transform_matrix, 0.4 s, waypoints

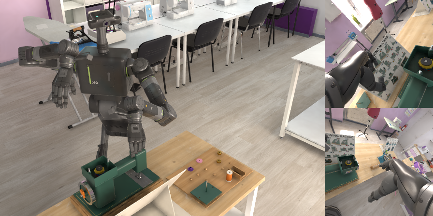R 504 9 536, 0 0 -100, 100 0 0, 96, tips 15 -12 123, 21 106 124, 4 106 125, -13 107 122, -28 104 102. L 592 305 333, 12 -5 -99, -94 -34 -10, 26, tips 16 -17 107, 16 -72 108, 6 -44 75, -10 -40 66, -22 -39 60. Base. Camera 1712 638 1280, -84 -15 -52, -17 99 -1
right matrix: 0.001 1.000 -0.003 0.504 1.000 -0.001 0.003 0.009 0.003 -0.003 -1.000 0.536; gripper: 0.096; thumb: 0.015 -0.012 0.123; index: 0.021 0.106 0.124; middle: 0.004 0.106 0.125; ring: -0.013 0.107 0.122; little: -0.028 0.104 0.102
left matrix: 0.331 -0.936 0.123 0.592 -0.939 -0.339 -0.052 0.305 0.091 -0.098 -0.991 0.333; gripper: 0.026; thumb: 0.016 -0.017 0.107; index: 0.016 -0.072 0.108; middle: 0.006 -0.044 0.075; ring: -0.010 -0.040 0.066; little: -0.022 -0.039 0.060
base: 0.000 0.000 0.000

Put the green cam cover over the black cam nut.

right matrix: 0.001 1.000 -0.002 0.504 1.000 -0.001 0.002 0.010 0.002 -0.002 -1.000 0.536
left matrix: 0.288 -0.940 0.183 0.547 -0.948 -0.307 -0.082 0.400 0.134 -0.150 -0.980 0.320; gripper: 0.012; thumb: 0.016 -0.023 0.105; index: 0.018 -0.063 0.106; middle: 0.006 -0.044 0.074; ring: -0.010 -0.040 0.065; little: -0.021 -0.039 0.059
